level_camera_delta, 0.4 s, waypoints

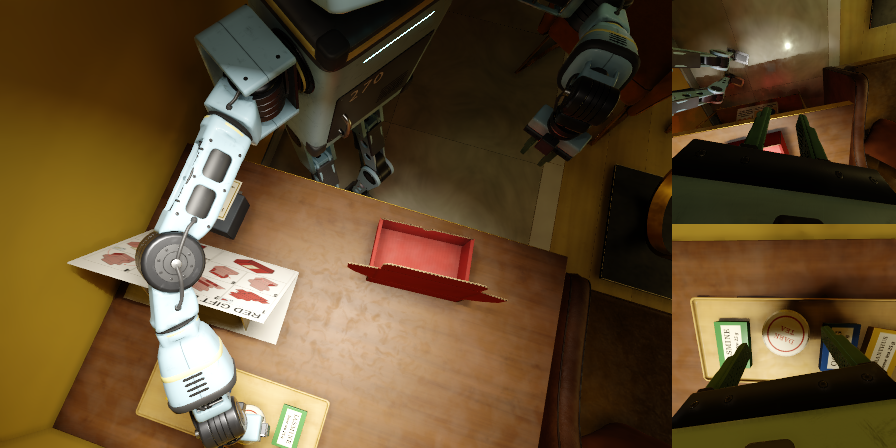R -206 995 -177, -2 97 -23, -100 -1 7, 99. L 454 835 417, 1 100 -1, 74 -1 -68, 36. Base. Camera 1074, 0 96 29, 100 0 0

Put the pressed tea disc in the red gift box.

R500554501500500500500 L500500500 B500500500
